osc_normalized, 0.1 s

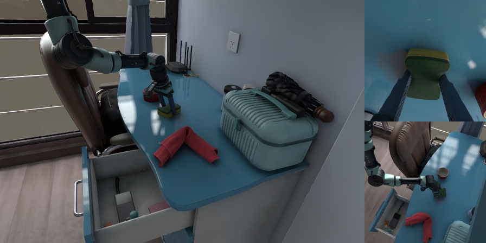R 443 50 772, 30 15 -94, -46 89 0, 48. Camera 151 -763 1240, 35 78 -52, 93 -37 6

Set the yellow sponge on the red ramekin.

[0.011, -0.054, 0.003, 0.000, 0.000, 0.000, -0.16]
